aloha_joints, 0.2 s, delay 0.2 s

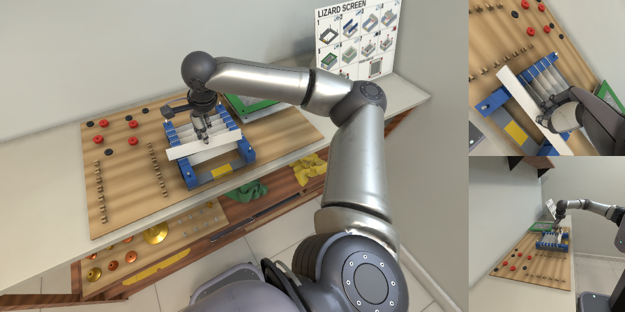R joints 101 50 89 107 -90 -89 56, 457 -116 993, -45 0 -89, 89 1 -45, 0, tips 13 33 104, 20 45 105, 6 45 105, -8 36 47. Torso joints 754. Base. Head -27 56. Camera 115 -34 1415, 51 -25 -83, -45 -89 0
[1.760, 0.880, 1.556, 1.867, -1.565, -1.559, 0.983, 0.00, 0.013, 0.033, 0.104, 0.020, 0.045, 0.105, 0.006, 0.045, 0.105, -0.008, 0.036, 0.047, 0.754, 0.000, 0.000, 0.000, -0.464, 0.970]

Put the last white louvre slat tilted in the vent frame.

[1.727, 0.902, 1.542, 1.836, -1.572, -1.554, 0.929, 0.00, 0.015, 0.045, 0.100, 0.018, 0.038, 0.103, 0.005, 0.039, 0.102, -0.008, 0.036, 0.047, 0.753, 0.000, 0.000, 0.000, -0.463, 0.969]
